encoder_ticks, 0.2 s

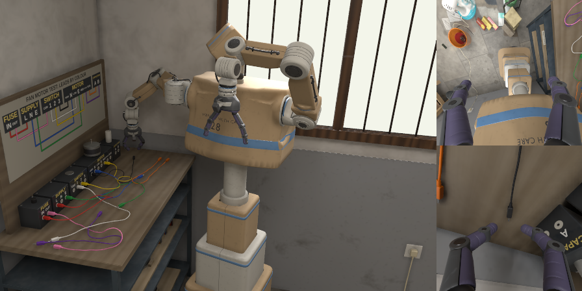R joints 89 139 -130 77 -48 -8 82, -210 -698 65, -23 -19 -95, 62 -78 0, 39, tips 0 -28 146, 0 27 147. L joints 141 5 -92 98 -84 51 -85, 274 69 452, 0 0 -100, 0 -100 0, 126, tips 0 75 146, 0 -74 147. Torso joints 632. Base. Camera 1508 630 981, -83 -40 -38, -44 90 3
3065,3632,574,2924,1499,1953,2983,39,0,-28,146,0,27,147,3656,2103,1006,3166,1091,2627,1086,126,0,75,146,0,-74,147,632,0,0,2048

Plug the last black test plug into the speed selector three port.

3111,3614,540,2878,1500,1950,2994,29,0,-23,146,0,22,147,3656,2102,1005,3165,1091,2627,1086,126,0,75,146,0,-74,147,632,0,0,2048
